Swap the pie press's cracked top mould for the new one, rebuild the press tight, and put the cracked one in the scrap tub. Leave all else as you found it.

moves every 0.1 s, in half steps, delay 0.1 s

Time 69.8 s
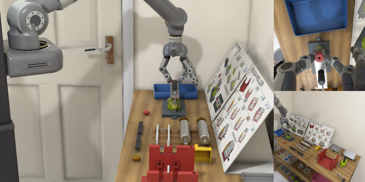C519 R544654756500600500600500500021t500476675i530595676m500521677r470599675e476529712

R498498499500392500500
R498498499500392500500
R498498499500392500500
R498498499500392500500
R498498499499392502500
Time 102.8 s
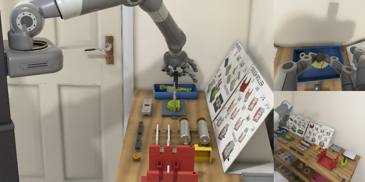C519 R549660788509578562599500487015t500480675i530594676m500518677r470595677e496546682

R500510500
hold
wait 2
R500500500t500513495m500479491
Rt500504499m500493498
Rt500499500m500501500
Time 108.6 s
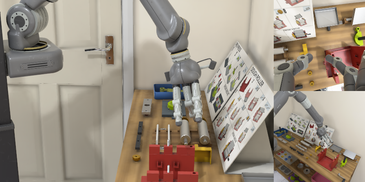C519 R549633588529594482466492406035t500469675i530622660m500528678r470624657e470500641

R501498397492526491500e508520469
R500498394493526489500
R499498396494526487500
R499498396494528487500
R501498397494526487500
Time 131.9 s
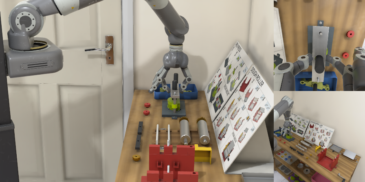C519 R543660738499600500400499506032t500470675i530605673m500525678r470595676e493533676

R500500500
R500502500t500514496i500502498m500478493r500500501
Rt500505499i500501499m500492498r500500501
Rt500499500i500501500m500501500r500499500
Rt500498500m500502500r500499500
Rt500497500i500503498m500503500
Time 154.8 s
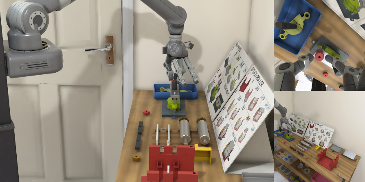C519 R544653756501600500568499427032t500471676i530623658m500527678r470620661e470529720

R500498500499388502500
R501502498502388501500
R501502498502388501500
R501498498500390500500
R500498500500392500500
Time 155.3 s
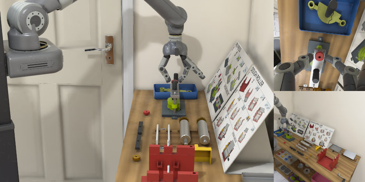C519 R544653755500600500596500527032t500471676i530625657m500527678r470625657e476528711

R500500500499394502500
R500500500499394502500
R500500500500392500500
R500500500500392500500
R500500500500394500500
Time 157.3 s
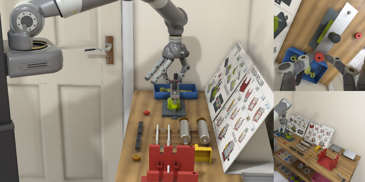C519 R544655756500600500410500457032t500471676i530625657m500527678r470625657e494540684

R500500500500506500500t500504500m500496500
Rt500504500m500496500
R500500500500506500500t500501500m500498500
R498500499500516500500t500505498i500498502m500492497r500497502
R498500499500554500500t500509497i500494506m500485495r500493506e482472534
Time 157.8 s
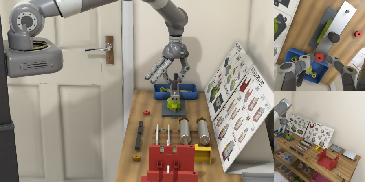C519 R544654756500600500407500463025t500474676i530625657m500523678r470625657e493540684

R498502499500594500500t500511496i500492507m500484494r500492506e464452564
R499498502499608497500t500511497i500492506m500485495r500492506e465460560
R502496501498606499500t500511496i500492506r500492506
R502498501500604500500i500492506r500492505
R500498500501602498500i500492505r500492505
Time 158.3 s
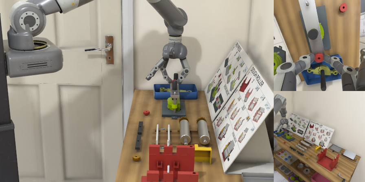C519 R544655756499600500413500549022t500475675i530614666m500521677r470613666e486532696

R500498500501602498500i500492505r500492505
R500498500500604500500r500492505
R501498498500604500500i500493504r500492505
R501498498500606500500r500491504
R501498498500608500500
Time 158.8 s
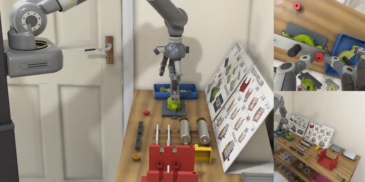C519 R544655756500600500495500600022t500476675i530603673m500521677r470601673e482530702

R500498500500608500500i500496502r500495502
R501498498498608499500
R499498497500608500500
R499498497500608500500
R498498499500608500500i500498501
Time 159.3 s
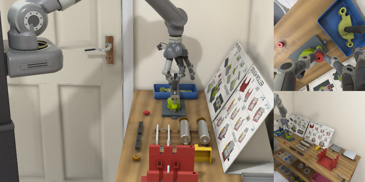C519 R544655756500600500584500554022t500476675i530598675m500521677r470595676e478529710

R498498499500608500500
R498498499500610500500
R498498499499612502500
R498498499499614502500
R497498501500614500500
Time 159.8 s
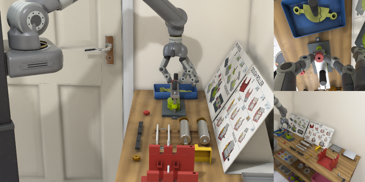C519 R544655756500600500588500452022t500476675i530597676m500521677r470595676e472530718

R497498501500614500500
R497498501500614500500
R497498501498612499500
R497498501498612499500
R497498501501612498500
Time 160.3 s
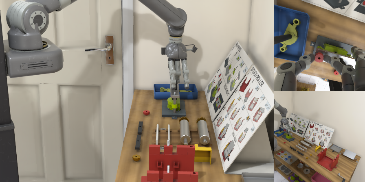C519 R544655755500600499497499400022t500476675i530597676m500521677r470595676e466534727

R497498501501610498500
R497498501500608500500
R499498502500608500500
R499498502500608500500
R500498500500606500500
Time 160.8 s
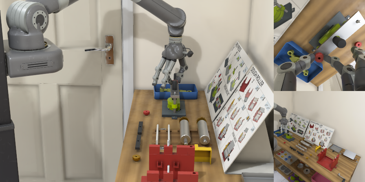C519 R544655756500600500411500455022t500476675i530597676m500521677r470595676e460539734

R500498500500574500500
R500498500501530498500
hold
hold
R500498500500496500500t500507498m500490497
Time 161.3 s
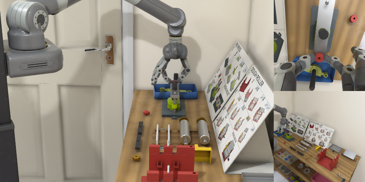C519 R544655755500600500400500498022t500476675i530597676m500521677r470595676e458541737

R500498500500494500500t500502499m500497499
R500498500500492500500t500499500m500501500
R500498500500482500500t500498500m500502500
R500496500500446500500t500497500m500502500
R498494499500410500500
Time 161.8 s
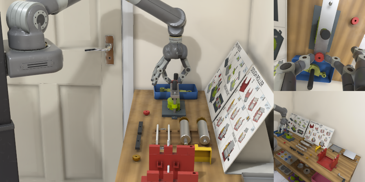C519 R544655756500600500401500483026t500474675i530597676m500524678r470595676e459540735

R501494498500394500500
R501494498500390500500i500510494m500502500r500511494
R501496498500390500500i500516490r500517491
R500498500500392500500t500499500i500520487m500502500r500517490
R500500500500390500500i500516489r500515490
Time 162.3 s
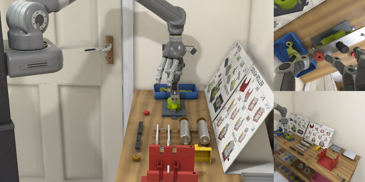C519 R544653755500600500463500407030t500472675i530608669m500526678r470607670e464533728

R500500500500388500500i500512491m500501500r500513490
R498500499500386500500i500508494
R500498500499386502500i500505496r500507495
R501500498499388502500r500504497
R500500500502388501500
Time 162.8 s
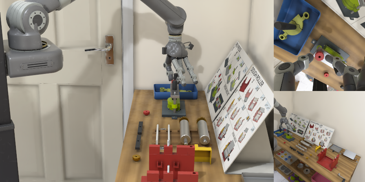C519 R544653756500600499566499425032t500471675i530624657m500527678r470624658e470529720

R498498499502388501500
R498498499500390500500r500503497
R500500500499392502500
R500500500499392502500
R501500498500392500500
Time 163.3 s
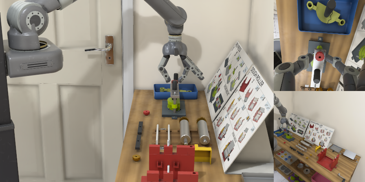C519 R544653756500600500597500523032t500471675i530625657m500527678r470622659e476528711

R501500498500392500500
R500500500500392500500
R500500500500392500500
R500500500499392502500
R500500500499394502500
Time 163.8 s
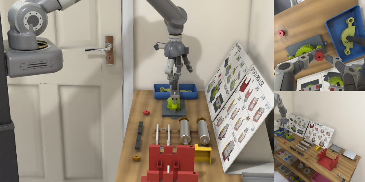C519 R544653756500600500528500596032t500471675i530625657m500527678r470622659e481529704

R501500498500396500500
R501500498500398500500
R500500500500398500500
R499500502500396500500
R500502500500396500500
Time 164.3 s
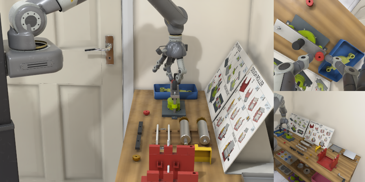C519 R544653756500600500433500575032t500471675i530625657m500527678r470622659e485530697

R500504500500398500500
R498506499499398502500e525526462
R498506499499396502500e537542441
R503506499500396500500e539554433
R502504501502414501500e531552445
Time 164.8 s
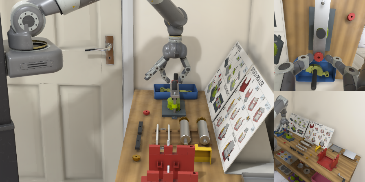C519 R544655755500600499401500483032t500471675i530625657m500527678r470622659e493539685

R502500501502456501500
hold
hold
hold
R500502500500502500500t500504500m500495500r500502498
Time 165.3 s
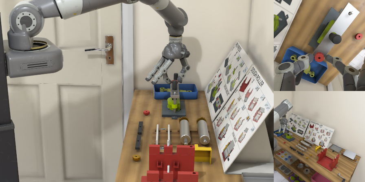C519 R544655756500600500411500455032t500471675i530625657m500527678r470622659e495542681

R500500500500504500500
R498500499500504500500
R500500500500506500500t500504500m500495500
R500500500500508500500t500500501m500499500
R500500500500514500500t500510497i500498502m500483494r500501499
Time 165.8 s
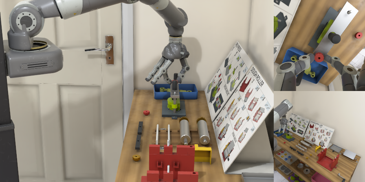C519 R544655756500600500409500459024t500475676i530625657m500522678r470621660e495542682

R498500499500550500500t500521491i500495505m500467484r500498502e488476530
R498500499498590499500t500529486i500492507m500457476r500494505e469452555
R500500500498604499500i500492507m500459477r500492506e459450571
R500498500500606500500t500529487i500492506m500458477r500492506e461460565
R500496500500604500500i500492506r500493505
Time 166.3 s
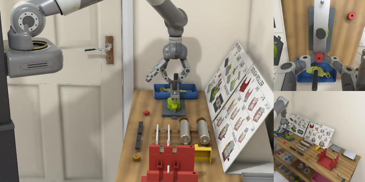C519 R544655756500600500403500526020t500476675i530616664m500520677r470614666e487533695

R500498500500604500500i500493505r500493504
R500498500501604498500i500493505r500494504
R501496498499602497500i500496502r500495503
R499498497498602499500r500494503
R500498500500606500500i500500499r500497502
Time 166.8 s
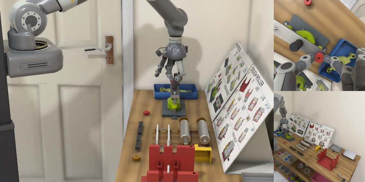C519 R544655756500600500470500595020t500477675i530606672m500520677r470605672e483530702

R498496499500608500500r500497502
R498498499500608500500r500497502
R498498499500608500500r500499500
R498496499500608500500
R498498499499608502500i500506496r500500499
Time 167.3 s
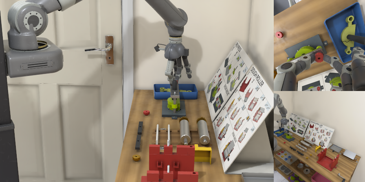C519 R544655756500600501568499574020t500477675i530602674m500520677r470600674e478529709

R498498499499608502500r500497501
R498496499498610499500r500496502
R498498499498612499500r500495502
R498498499500612500500
R498496499500612500500
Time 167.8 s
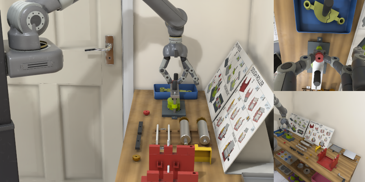C519 R544655756500600500597500476020t500477675i530603674m500520677r470596676e473530717

R498496499500612500500
R498498499500614500500
R498498499500614500500
R498496499500614500500
R498496499500614500500
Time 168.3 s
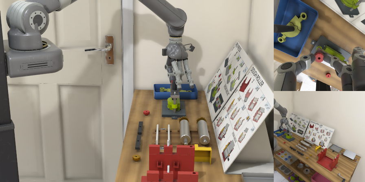C519 R544655755500600500522500403020t500477675i530603674m500520677r470595676e466533726

R500498500500612500500
R500496500500610500500
R500496500501606498500
R500496500501606498500
R500496500500608500500
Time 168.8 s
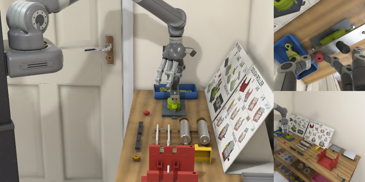C519 R544655755500600500425500434020t500477675i530603674m500520677r470595676e461538733

R500498500500608500500
R500496500498580499500
R500496500498536499500
hold
hold
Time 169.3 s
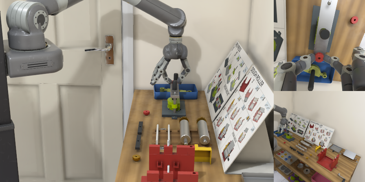C519 R544655756499600499400499495020t500477675i530603674m500520677r470595676e458543737

hold
hold
R500494500
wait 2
R500494500501500498500t500520492i500504498m500469486
R500492500501498498500t500506498i500501499m500490497
R500490500500492500500t500499500i500499500m500501500
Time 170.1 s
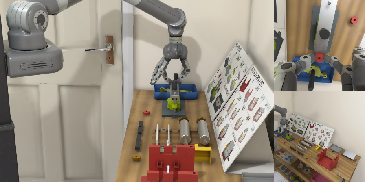C519 R544655756500600499400500494021t500476675i530604673m500520678r470595676e457542737

R500490500500484500500t500498500i500499501m500502500
R500490500502458501500t500497499i500496502m500502499
R499494497500430500500t500496500i500497502m500502499
R499498497500418500500t500498500i500504498m500503500r500507497
R498500499500416500500t500499500i500511493r500512494
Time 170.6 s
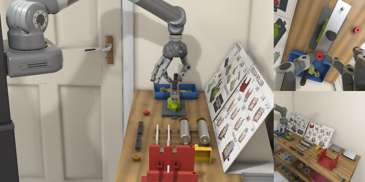C519 R544653756500600500411500454028t500473675i530601675m500524678r470595676e460538734

R500504500500416500500t500499500i500516489m500502500r500519489
R501510498500422500500i500514489r500518489
R500508500502454501500t500499501i500511492m500501500r500515489
R500502500500486500500i500509493r500510492
Ri500506495r500505495
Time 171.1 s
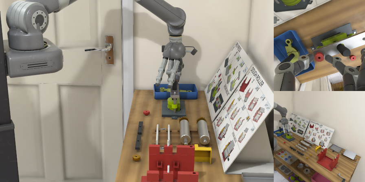C519 R544655755500600500454500411031t500472675i530619662m500526678r470619662e463535730

Rt500499500i500503497r500503497
Ri500502498
Ri500504496
R498502499r500504497
R498504499r500505496
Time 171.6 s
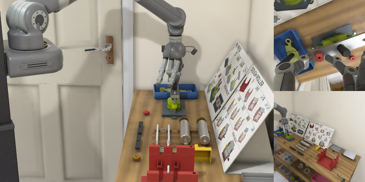C519 R544655755500600500454500411032t500471676i530622660m500526678r470617664e463535730

Rr500504496
Ri500503497r500505496
Rr500505495
hold
Rt500505500m500496500r500502498
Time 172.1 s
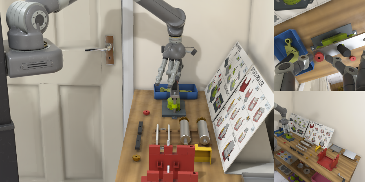C519 R544655755500600500454500411032t500471676i530621661m500526678r470624658e463535730

R500500500500502500500
R500500500500504500500t500505500m500496500
R500500500500506500500t500505500m500496500
Rt500501500m500499500
R501500498500504500500t500511496i500502498m500483494r500497503
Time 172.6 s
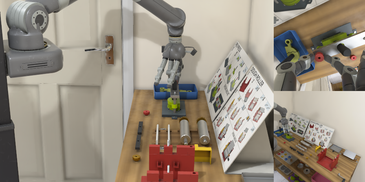C519 R544655756500600500451500413025t500475676i530621661m500523678r470625657e463536731

R501500498500506500500t500521491i500499501m500468485r500493506
R500500500500508500500t500529486i500495504m500457476r500493506
R500498500500530500500i500493505m500459477r500492506
R501498498502568501500t500529487i500492506m500458477r500492506
R501498498500592500500i500492505r500492506
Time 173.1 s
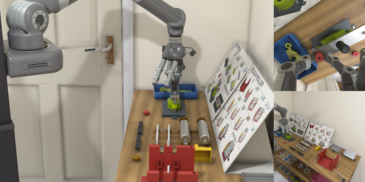C519 R544655756500600500429500430020t500477675i530613666m500520677r470615665e461537733

R502498494500598500500i500492505r500492505
R501498498500576500500r500492505
R501498498500538500500i500493504r500492505
Ri500493504r500492505
Rr500492504
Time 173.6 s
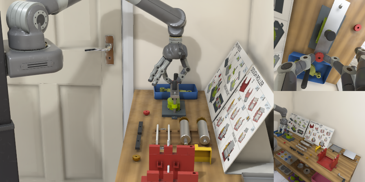C519 R544655756500600500403500475020t500477675i530602673m500520677r470603673e459541736

hold
R499498497500510500500i500497501
R499498497500522500500r500497501
R499498497500530500500
R499498497500534500500i500497501r500498501
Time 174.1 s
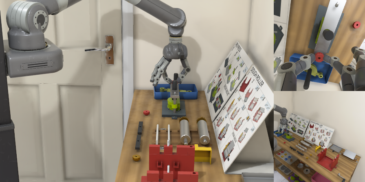C519 R544655756500600500401500487020t500477675i530597675m500520677r470596676e458542737

R498498499500528500500
hold
R499498497500506500500
hold
hold
R498498499501502498500t500515494m500478491
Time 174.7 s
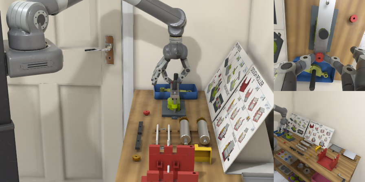C519 R544655755499600500400499498020t500477675i530595676m500520677r470595676e458543737

R497498501501500498500t500501500m500499500
R497498501500498500500t500498500m500501500
R500498500500498500500t500498500m500503500
R501498498500494500500t500498500m500503500
R500496500500482500500
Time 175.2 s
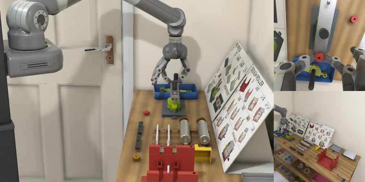C519 R544655756500600500400500494027t500473676i530595676m500524677r470595676e457542737

R500494500500448500500
R501494498500412500500i500504498r500504498
R501496498500394500500t500499500i500515492m500501500r500516491
R500498500500388500500i500517491m500502500r500520489
R500504500500388500500t500499500i500516490r500519488
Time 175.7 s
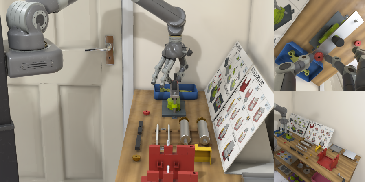C519 R544654755500600500436500423030t500472676i530607670m500525678r470608669e461536732

R500508500500394500500t500499500i500515489r500515489
R500506500500432500500t500499500i500512490r500506495
R500500500500476500500i500509493r500509492
Ri500505496r500505496
Rr500505496
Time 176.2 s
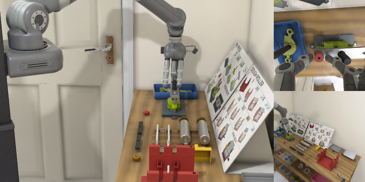C519 R544655755500600500483500401032t500471676i530624657m500526678r470622660e464534728

Rt500503500m500498500
Rt500505500m500496500
R500500500500504500500t500505500
R500500500500506500500t500505500m500496500
R500500500500504500500t500499500m500496501
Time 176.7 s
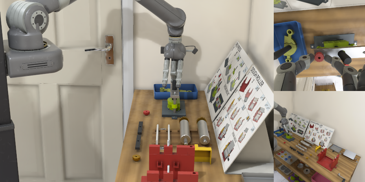C519 R544655756500600500480500402025t500475676i530624657m500523678r470623659e464534728

R501500498500504500500t500504499m500495499
R501500498500506500500t500516494i500495504m500478491r500499501
R500500500500506500500t500527488i500493506m500464481r500495504
R500500500500510500500t500530486i500493506m500459477r500491507
R500498500500526500500t500530486i500492506m500459477r500491507
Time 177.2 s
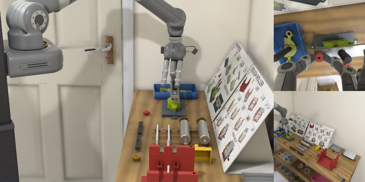C519 R544655756500600500474500403020t500477675i530619662m500520677r470618663e464535729

R500498500500544500500i500492506r500492506
R500498500500552500500i500492506r500492505
R501498498500554500500i500492505r500492505
R499498497500536500500i500492505r500493504
R504498495i500492505r500492504
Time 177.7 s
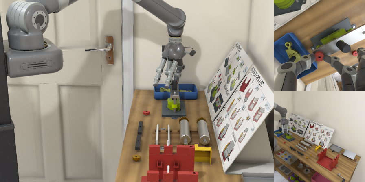C519 R544655756500600500438499421019t500477675i530607670m500520677r470606671e462537732

Ri500492504
Rr500494503
Rt500523490i500498501m500466483r500496502
Rt500509497i500503499m500486495r500500501
Rt500499500i500504498m500501500r500503498
Rt500498500m500502500r500503498
Rt500497500m500502500
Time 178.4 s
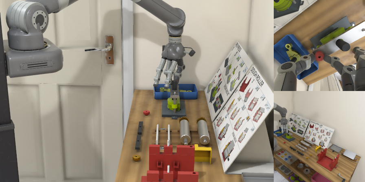C519 R544655756500600500437499422023t500476676i530602673m500522677r470600674e462537732

Rt500497500m500503500
Rt500496500i500510494m500505500r500511494
R497500501t500495500i500515490r500515491
Rt500497500i500516489r500516489
Ri500512491m500501501r500513490
